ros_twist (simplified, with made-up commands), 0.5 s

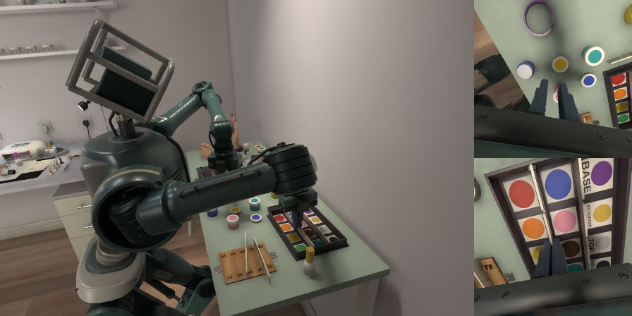R 479 -81 32, 0 0 -100, 100 1 0, 2. L 296 98 122, 0 0 -100, 83 -56 0, 18. Base. Camera 145 -714 596, 21 89 -41, 96 -26 -7

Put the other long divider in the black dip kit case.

right_twist: {linear: {x: -0.002, y: 0.000, z: -0.011}, angular: {x: 0.00, y: 0.00, z: 0.00}}
right_gripper: {position: 0.000}
left_twist: {linear: {x: 0.000, y: 0.000, z: 0.000}, angular: {x: 0.00, y: 0.00, z: 0.00}}
left_gripper: {position: 0.018}
cmd_vel: {linear: {x: 0.000, y: 0.000}, angular: {z: 0.000}}
